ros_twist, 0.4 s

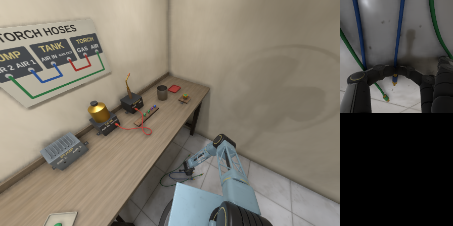R 501 130 5, 14 -13 -98, 95 31 9, 0, tips 0 -15 157, 30 112 168, 0 6 161, -30 103 172. Base. Head 15 45. Camera 18 225 1413, 68 19 -71, 27 -96 0

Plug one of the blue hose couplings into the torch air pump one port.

twist: {linear: {x: -0.002, y: -0.001, z: 0.022}, angular: {x: 0.00, y: 0.00, z: 0.00}}
gripper: {position: 0.000}
thumb: {thumb_x: 0.000, thumb_y: 0.000, thumb_z: 0.000}
index: {index_x: 0.000, index_y: -0.003, index_z: 0.002}
middle: {middle_x: 0.000, middle_y: 0.000, middle_z: 0.000}
ring: {ring_x: 0.000, ring_y: -0.013, ring_z: 0.006}
cmd_vel: {linear: {x: 0.000, y: 0.000}, angular: {z: 0.000}}
head: {pan: 0.00, tilt: 0.00}
